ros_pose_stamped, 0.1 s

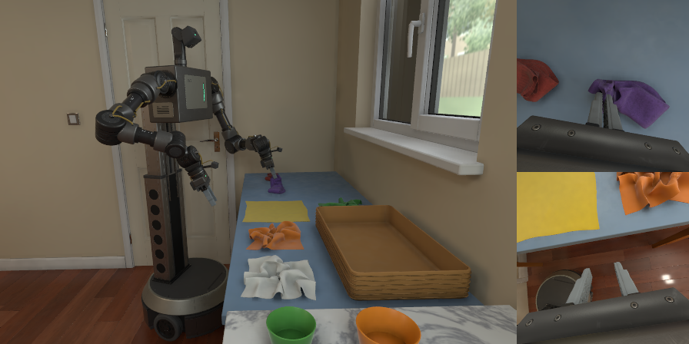R 407 -396 898, 40 16 -90, 39 -92 1, 42. L 498 193 871, 28 27 -92, 36 -92 -16, 5. Base. Camera 999 -1504 1299, -33 92 -22, 94 33 -2
right_pose: {position: {x: 0.4071, y: -0.3955, z: 0.8975}, orientation: {x: -0.956, y: -0.192, z: -0.218, w: 0.041}}
right_gripper: {position: 0.0415}
left_pose: {position: {x: 0.4977, y: 0.1929, z: 0.8707}, orientation: {x: -0.966, y: -0.168, z: -0.164, w: 0.109}}
left_gripper: {position: 0.0048}
base: {forward: 0.0000, left: 0.0000, turn_left: 0.000}

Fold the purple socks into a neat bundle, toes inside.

right_pose: {position: {x: 0.4072, y: -0.3954, z: 0.8974}, orientation: {x: -0.956, y: -0.192, z: -0.218, w: 0.041}}
left_pose: {position: {x: 0.5034, y: 0.1777, z: 0.8785}, orientation: {x: -0.968, y: -0.141, z: -0.160, w: 0.136}}
left_gripper: {position: 0.0031}
